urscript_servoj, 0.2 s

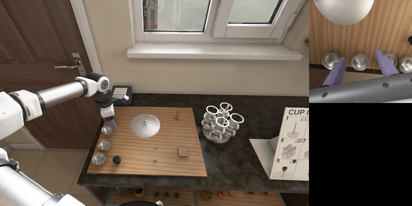R joints -58 109 104 105 72 69 47, 733 49 106, 1 -6 -100, -100 -2 -1, 64. Torso joints 642. Base. Head -15 43. Camera 250 -22 639, 71 -19 -68, -26 -97 0
servoj([-1.0045, 1.9002, 1.8198, 1.8287, 1.2550, 1.2097, 0.8219])
rq_move(107)
set_torso([0.642])
set_base([0.000, 0.000, 0.0000])
set_head([-0.2632, 0.7494])

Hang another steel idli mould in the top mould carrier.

servoj([-1.0094, 1.8921, 1.8682, 1.7834, 1.3068, 1.2159, 0.8663])
